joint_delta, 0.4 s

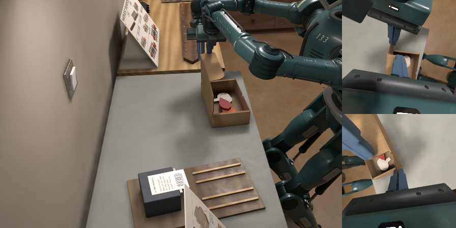R joints 82 45 -69 88 105 -85 -39, 515 -156 170, 1 49 -87, 99 -13 -6, 3. L joints 103 6 -86 73 108 -78 -22, 486 -102 231, 3 -38 -92, -100 -2 -3, 0. Torso joints 343. Base. Camera 606 1173 927, 3 -78 -62, -100 0 -5

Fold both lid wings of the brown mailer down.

R501497499492500498508497 L531514513525529475520500 B500500500
